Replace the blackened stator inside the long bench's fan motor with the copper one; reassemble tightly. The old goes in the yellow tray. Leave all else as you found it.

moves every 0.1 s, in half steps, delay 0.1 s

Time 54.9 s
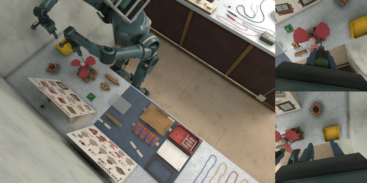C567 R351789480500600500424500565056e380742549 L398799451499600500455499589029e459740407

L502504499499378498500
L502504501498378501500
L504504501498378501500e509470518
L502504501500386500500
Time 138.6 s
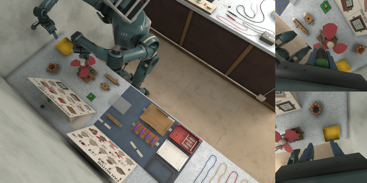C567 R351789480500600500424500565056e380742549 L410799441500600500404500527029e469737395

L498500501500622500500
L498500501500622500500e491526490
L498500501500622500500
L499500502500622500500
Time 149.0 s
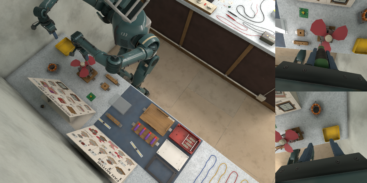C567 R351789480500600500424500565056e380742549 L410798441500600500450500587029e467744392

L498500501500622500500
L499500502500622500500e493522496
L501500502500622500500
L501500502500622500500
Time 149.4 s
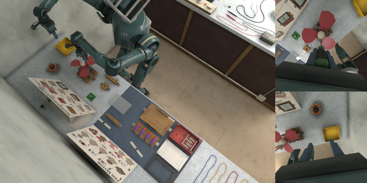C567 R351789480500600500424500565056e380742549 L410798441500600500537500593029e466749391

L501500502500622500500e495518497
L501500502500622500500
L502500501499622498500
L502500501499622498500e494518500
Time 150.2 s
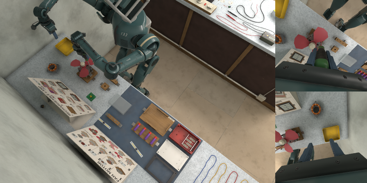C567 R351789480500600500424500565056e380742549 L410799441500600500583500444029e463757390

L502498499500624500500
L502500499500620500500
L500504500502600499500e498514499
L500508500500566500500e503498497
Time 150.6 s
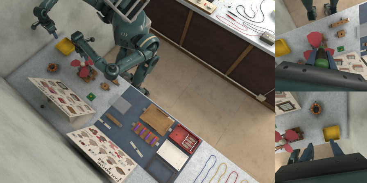C567 R351789480500600500424500565056e380742549 L411799441500600500514500401029e463760390

L500506500500492500500e510472497
L500504500500420500500e510468499
L500504500500386500500
L498504501500380500500
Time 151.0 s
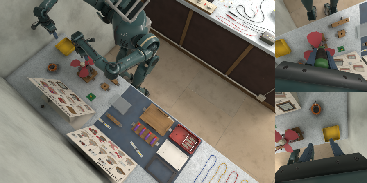C567 R351789480500600500424500565056e380742549 L411799441500600500549500413029e464755390

L498504501500378500500e503480503
L498504501500376500500
L498504501500376500500
L498504501500378500500e503480505
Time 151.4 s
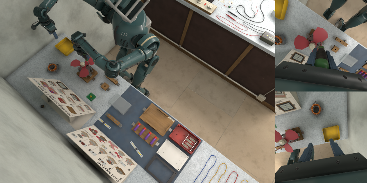C567 R351789480500600500424500565056e380742549 L410799441499600500599501483029e465752390

L498504499500378500500
L498504499500378500500e506476507
L498504499500378500500
L499504498500378500500
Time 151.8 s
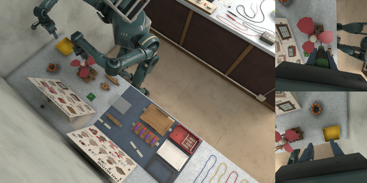C567 R351789480500600500424500565056e380742549 L410799441500600500576500565029e466747392

L499504498500378500500
L499504498500378500500
L499504498500378500500
L499504498498378501500
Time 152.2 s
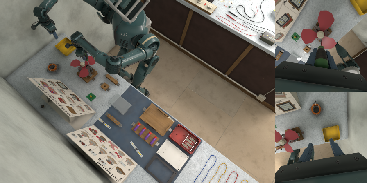C567 R351789480500600500424500565056e380742549 L410799441500600500497500600029e467743392

L501504498500378500500e507470511
L501504498500378500500
L502504499500376500500
L502504499498378501500e508470516
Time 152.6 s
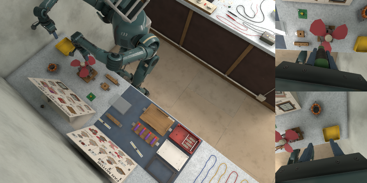C567 R351789480500600500424500565056e380742549 L410799441500600500421499561029e469737394

L502504499498378501500
L502504499500386500500e509468520
L500504500500428500500
L500504500500472500500
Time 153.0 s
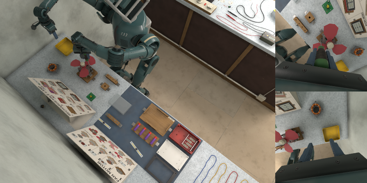C567 R351789480500600500424500565056e380742549 L411799441499600500400499491029e471731398

hold
hold
R500500500500500500494 L500492500500506500500
L500480500499512498500
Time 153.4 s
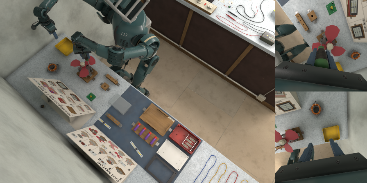C567 R351789480500600500424500565051e380742549 L411799441500600500400500490029e471731398

L500460500
L500446500500506500500
L500440500501514502500
L501440496500528500500
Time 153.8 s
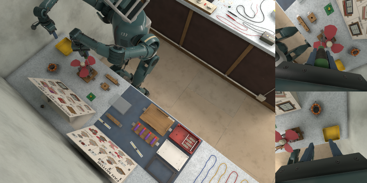C567 R351789480500600500424500565050e380742549 L411788441500600500400500498029e473729399

L512442482500540500500
R501502498 L528450464500544500500e533490475
R518506483 L548470440500538500500e554494453
R539510467 L564492421499528498500e568506437
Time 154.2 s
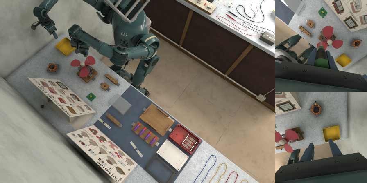C567 R352789479500600500424500565050e380742549 L416778433499600500404499527029e480727393

R557514450 L570504413499524498500e577518430
R569518441 L572506413499524498500e580522436
R574520435 L570504413500524500500e584524443
R576520435 L570504413500524500500
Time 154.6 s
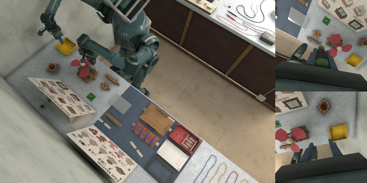C567 R366793467500600500424500565050e379739541 L431779415499600500410499544029e497732379

R578520434 L572504413499524498500
R578520434 L573504415499524498500
R576520435e507482432 L571504415499526498500
R574524435 L570504413500526500500
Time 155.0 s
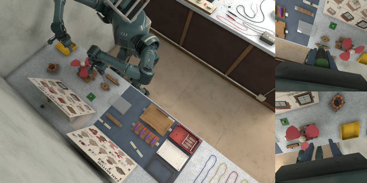C567 R383797453500600500424500565050e380736528 L447780397500600500420500560029e516740371

R571534438 L570502413500524500500e583536485
R566540444 L570502413499524498500e580534491
R553538457 L570502413499524498500
R536532470 L568504418499524498500
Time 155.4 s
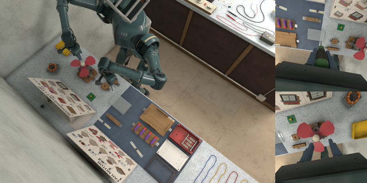C567 R396805442500600500424500565050e382735514 L462781378500600500432499573029e533748368

R519518485 L557504432500520500500
R505506495 L541502450500514500500
L520500474
L506498492498502499500
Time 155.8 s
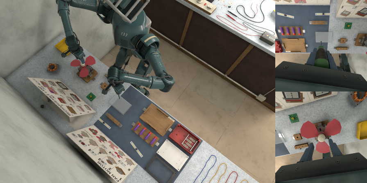C567 R399807440500600500424500565050e382736511 L471782367499600501440499580029e541754368

hold
hold
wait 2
L498500501
L498498501
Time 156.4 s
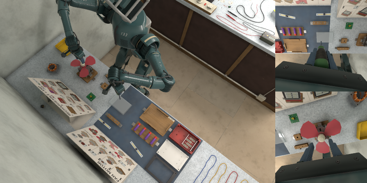C567 R399807440500600500424500565050e382736511 L471782367500600500441500580029e541753368

hold
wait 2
R500518500
R500536500
R501548502
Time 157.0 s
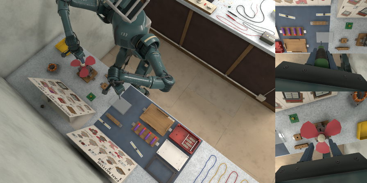C567 R399810440500600500424500565050e381737510 L471781367500600500441500580029e541753368

R501550502
R502546501 L500500500
R500536500
R500522500
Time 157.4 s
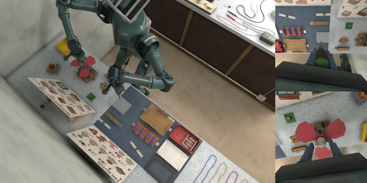C567 R399820440500600500424500565050e380741509 L471781367500600500441500580029e541753368

hold
hold
hold
R500500500502500499460
R500500500502500499460
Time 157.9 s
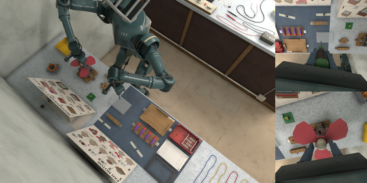C567 R399821440500600500424500565049e380742508 L471782367500600500441500580029e541753368

R500500500500500500460
R500500500500500500464
hold
hold
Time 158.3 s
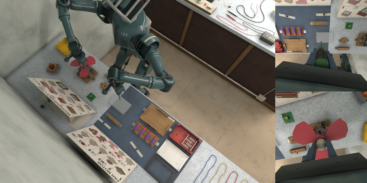C567 R399821440500600501424500565031e380742508 L471782367500600500441500580029e541753368

R500498500
R500494500
R500490500
R500486500
R500486500
R500488500
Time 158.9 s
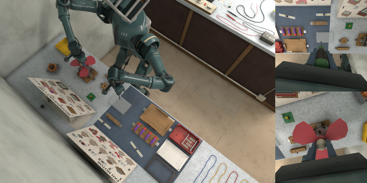C567 R399820440500600501424500565031e380741508 L471782367500600500440500580029e541753368

R500490500
R500492500
R500492500
R500492500
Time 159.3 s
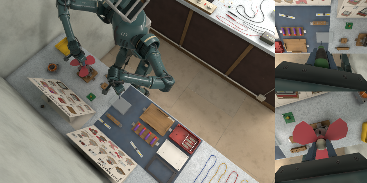C567 R399819440500600501424500565031e380741509 L471782367500600500441500580029e541753368

R500492500
R502490499
R502490499e505490503
Re504492501
